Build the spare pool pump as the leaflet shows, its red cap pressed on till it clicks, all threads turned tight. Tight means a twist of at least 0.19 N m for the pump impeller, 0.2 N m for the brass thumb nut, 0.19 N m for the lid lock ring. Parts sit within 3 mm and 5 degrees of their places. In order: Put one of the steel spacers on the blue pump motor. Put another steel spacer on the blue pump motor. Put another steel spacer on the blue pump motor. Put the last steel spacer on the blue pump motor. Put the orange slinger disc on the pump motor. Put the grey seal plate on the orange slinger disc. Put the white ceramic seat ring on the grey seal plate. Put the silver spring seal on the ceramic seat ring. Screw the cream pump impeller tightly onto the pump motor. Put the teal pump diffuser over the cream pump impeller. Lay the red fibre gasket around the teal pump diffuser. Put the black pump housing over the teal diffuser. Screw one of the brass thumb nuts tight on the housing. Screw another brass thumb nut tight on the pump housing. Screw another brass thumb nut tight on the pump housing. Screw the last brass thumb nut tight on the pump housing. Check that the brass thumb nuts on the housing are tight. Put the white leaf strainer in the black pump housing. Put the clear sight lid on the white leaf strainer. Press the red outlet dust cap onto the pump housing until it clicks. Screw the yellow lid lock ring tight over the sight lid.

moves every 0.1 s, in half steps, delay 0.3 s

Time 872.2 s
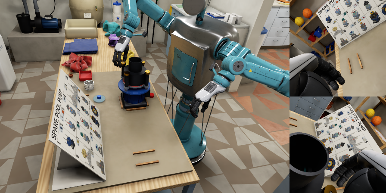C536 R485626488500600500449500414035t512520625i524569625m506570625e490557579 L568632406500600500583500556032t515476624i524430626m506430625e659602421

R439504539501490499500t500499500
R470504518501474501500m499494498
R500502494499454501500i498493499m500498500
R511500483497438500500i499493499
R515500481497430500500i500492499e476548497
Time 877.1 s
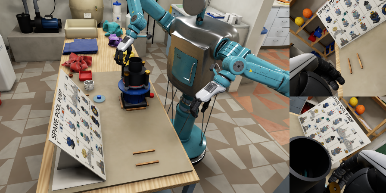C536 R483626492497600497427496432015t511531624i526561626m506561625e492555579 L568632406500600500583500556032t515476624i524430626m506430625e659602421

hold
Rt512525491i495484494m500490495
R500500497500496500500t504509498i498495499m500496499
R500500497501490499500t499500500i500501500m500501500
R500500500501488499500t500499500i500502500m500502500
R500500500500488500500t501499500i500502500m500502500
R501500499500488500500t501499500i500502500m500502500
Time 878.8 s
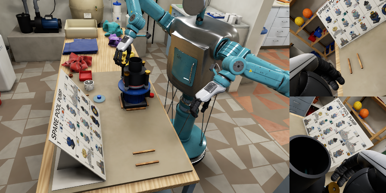C536 R483626492497600497436496424031t515523624i524570625m506570625e490557582 L568632406500600500583500556032t515476624i524430626m506430625e659602421

R500500500500444500500
R500500500500434500500e477538531
R499500501500442500500
R499500501500456500500
R500500500500476500500
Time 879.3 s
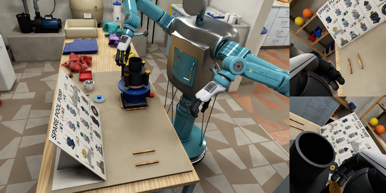C536 R483626492498600497463496407031t515523624i524570626m506570625e487561586 L568632406500600500583500556032t515476624i524430626m506430625e659602421

hold
R500500500
hold
hold
hold
Rt500504500i500494500m500496500
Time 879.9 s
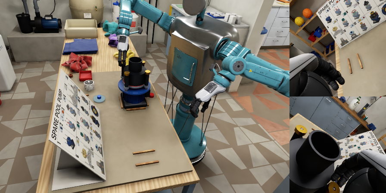C536 R483626492499600496489496401031t515523624i524570626m506570625e483568589 L568632406500600500583500556032t515476624i524430626m506430625e659602421

hold
Rt500504500i500494500m500496500
Rt500504500i500494500m501496500
Rt500499500i500496500m501496500
Ri500499499m500495500
Rm500495500
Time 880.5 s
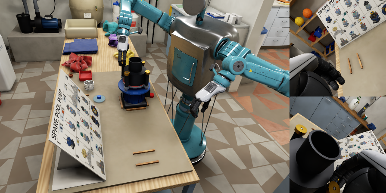C536 R483626492499600496489496401023t515527624i524564626m506566625e483568589 L568632406500600500583500556032t515476624i524430626m506430625e659602421

Rt501507499i499494499m500498499
Rt502519495i498488497m499493496
Rt503530489i497483494m499488493
Rt503524492i497486495m499489495
Ri497486495m500490496
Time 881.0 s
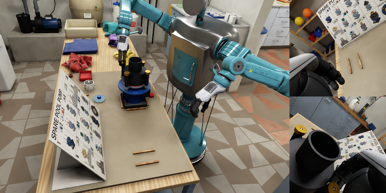C536 R483626492499600496489496401020t515527624i524562626m507562625e483568589 L568632406500600500583500556032t515476624i524430626m506430625e659602421

Rt504522493
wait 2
R500500500500514500500
R500500500500530500500
R500500500500536500500t505524491i497485494e521460489
R500500500500536500500t507527490i497484494m499488494
R500500500500536500500t509530488i497483493m498485493
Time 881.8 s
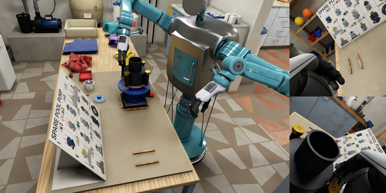C536 R483626492499600496478496402017t512529624i524561626m507561625e485566588 L568632406500600500583500556032t515476624i524430626m506430625e659602421

R499500501500538500500t511532487i497482493m498484492
R499500501500538500500i496483493
R499500499500534500500m500486493
R497500500500522500500
hold
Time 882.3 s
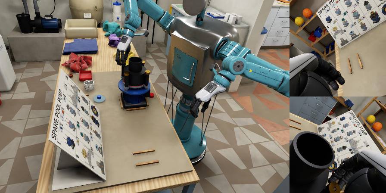C536 R483626492498600497447496415015t510530623i526560625m506561625e489558584 L568632406500600500583500556032t515476624i524430626m506430625e659602421

Rt512531487i496483493m499485493
hold
R497500500501504501500
R497500500501516501500
R497500500500526500500t513531487i495483493e515482481
R496500502500532500500
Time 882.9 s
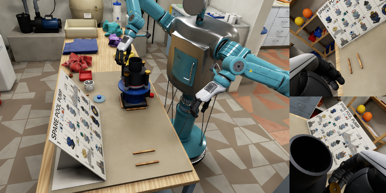C536 R483626492498600497440496420015t511530623i526559625m506561625e490556582 L568632406500600500583500556032t515476624i524430626m506430625e659602421

R496500502500532500500
R496500502500522500500
Rt514532486
hold
hold
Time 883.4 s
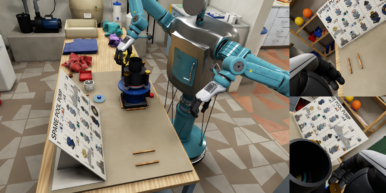C536 R483626491497600497424496436015t512530623i525558625m506562625e493553577 L568632406500600500583500556032t515476624i524430626m506430625e659602421

R499500501500500500500
hold
Rt514532486i495483492
hold
R500500500500500500500
hold
Rt515532486
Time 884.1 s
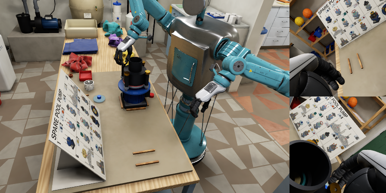C536 R484626491497600497423496436015t512530623i525559625m506562625e494553577 L568632406500600500583500556032t515476624i524430626m506430625e659602421

hold
R500500500500500500500
hold
hold
hold
R496500502500498500500t511526490i496485494m500487494
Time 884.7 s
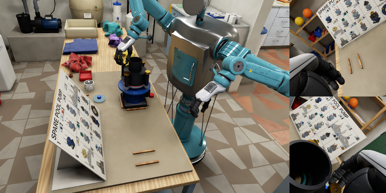C536 R484626491496600497424496435016t514530624i525559625m506562625e493553577 L568632406500600500583500556032t515476624i524430626m506430625e659602421

R494500503501496499500t505510497i498494498m500495498
R494500503501494499500t499500500i500501500m500501500
R496500502500490500500t500499500i500501500m500501500
R497500503500490500500t500499500i500502500m500502500
R497500503500490500500t500499500i500502500m500503500
R499500501500492500500t500496500i500505500m500505500
